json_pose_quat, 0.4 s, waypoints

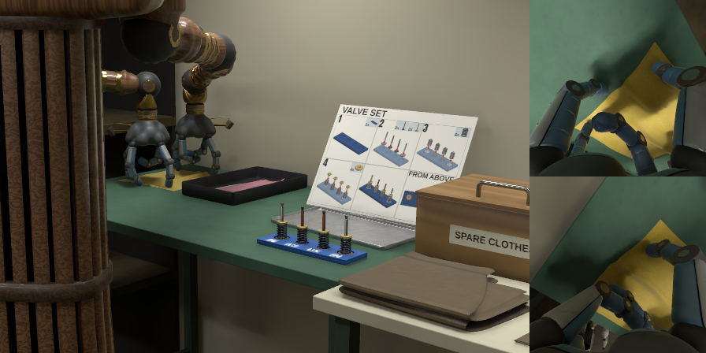R 904 -173 858, 0 0 -100, -82 57 0, 0, tips 0 35 115, 77 0 179, 0 -7 139, -80 0 179. L 733 -60 859, 0 0 -100, 57 82 0, 161, tips 0 90 179, 37 0 180, 0 -90 178, 26 0 114. Base. Camera -1745 -708 1377, 97 11 -20, 12 -99 0
{"right": {"position": [0.904, -0.173, 0.858], "rotation": [0.000, -0.466, 0.885, 0.000], "gripper": 0.000, "thumb": [0.000, 0.035, 0.115], "index": [0.077, 0.000, 0.179], "middle": [0.000, -0.007, 0.139], "ring": [-0.080, 0.000, 0.179]}, "left": {"position": [0.733, -0.060, 0.859], "rotation": [0.003, -0.298, -0.954, -0.002], "gripper": 0.161, "thumb": [0.000, 0.090, 0.179], "index": [0.037, 0.000, 0.180], "middle": [0.000, -0.090, 0.178], "ring": [0.026, 0.000, 0.114]}, "base": [0.000, 0.000, 0.000]}

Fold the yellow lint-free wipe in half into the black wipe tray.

{"right": {"position": [0.904, -0.173, 0.857], "rotation": [0.001, -0.466, 0.885, -0.001], "thumb": [0.000, 0.034, 0.122], "index": [0.081, 0.000, 0.178], "middle": [0.000, -0.013, 0.130]}, "left": {"position": [0.735, -0.061, 0.857], "rotation": [-0.001, -0.298, -0.955, -0.003], "index": [0.038, 0.000, 0.178]}, "base": [0.000, 0.000, -0.001]}
